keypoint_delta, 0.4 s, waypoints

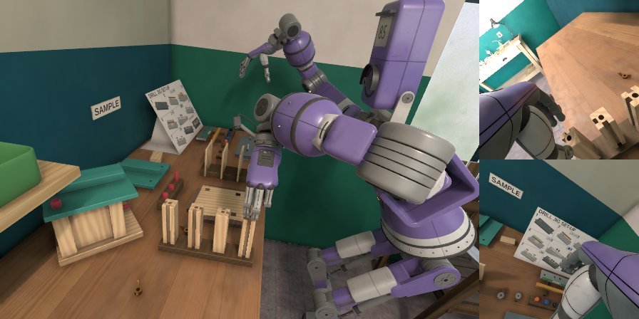R 78 150 1055, 0 100 0, -93 0 38, 96, tips 15 -12 123, 21 106 124, 4 106 125, -13 107 122. L 66 347 457, 0 100 1, 13 -1 99, 38, tips 15 -21 124, 24 -74 126, 6 -73 125, -10 -40 67. Base. Camera 516, 5 45 89, 99 -11 0

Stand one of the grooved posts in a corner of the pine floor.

R500500500 L501522503499500503498500494t500499501i500502500m500501501r500500500 B500500500
